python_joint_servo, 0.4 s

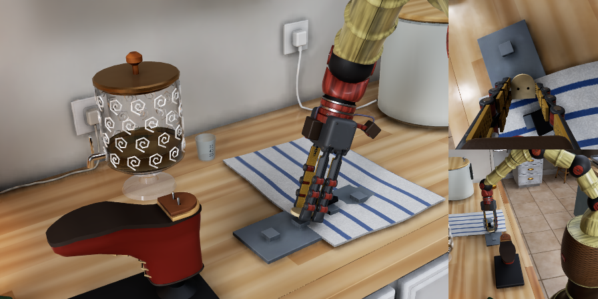R joints 33 36 24 73 20 59 -115, 610 -273 39, 1 34 -94, 94 -31 -11, 43. Torso joints 284. Camera -60 331 589, 76 -48 -43, -55 -83 -5
arm.servo_j([0.568, 0.635, 0.419, 1.266, 0.348, 1.032, -2.014])
arm.gripper.move(0.043)
torso.move(0.284)

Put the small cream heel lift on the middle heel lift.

arm.servo_j([0.546, 0.531, 0.383, 1.317, 0.314, 1.087, -1.702])
arm.gripper.move(0.031)
